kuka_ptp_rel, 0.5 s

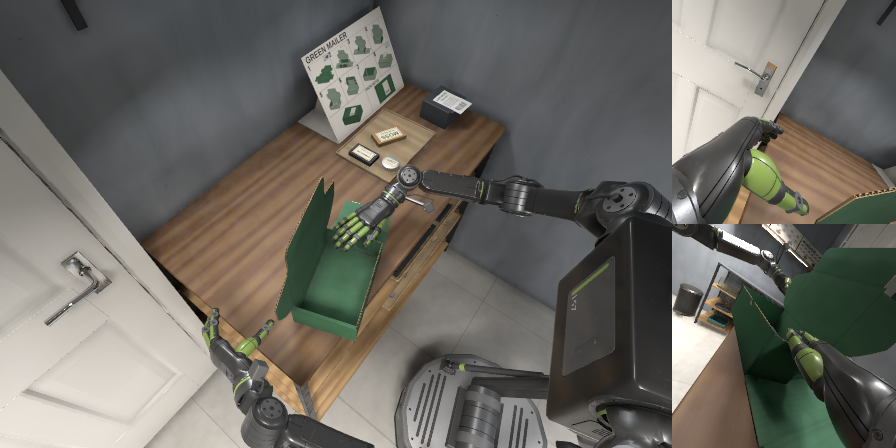R joints 29 36 -25 75 101 -60 -67, 529 -181 872, 13 44 -89, 43 78 46, 28, tips 51 105 74, 27 143 97, 4 153 102, -18 145 98, -41 124 84. L joints 38 17 -4 68 69 -50 21, 677 176 1004, 25 -89 -38, -97 -24 -6, 96, tips 15 12 123, 21 -106 124, 4 -107 125, -13 -107 122, -28 -104 103. Torso joints 466. Base. Camera 381 369 1770, 23 -53 -82, -92 -39 0

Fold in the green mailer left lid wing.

R: PTP_REL {A1 -0.03, A2 -0.10, A3 0.01, A4 -0.13, A5 -0.03, A6 0.02, A7 -0.13}
R: GRIP(30.2)
R: SET_thumb({thumb_x -0.5, thumb_y -0.2, thumb_z 1.0})
R: SET_ring({ring_x -0.6, ring_y 0.7, ring_z -0.9})
R: SET_little({little_x -0.1, little_y 12.2, little_z -10.4})
L: PTP_REL {A1 -7.54, A2 -0.12, A3 -0.79, A4 13.41, A5 -5.84, A6 0.18, A7 9.08}
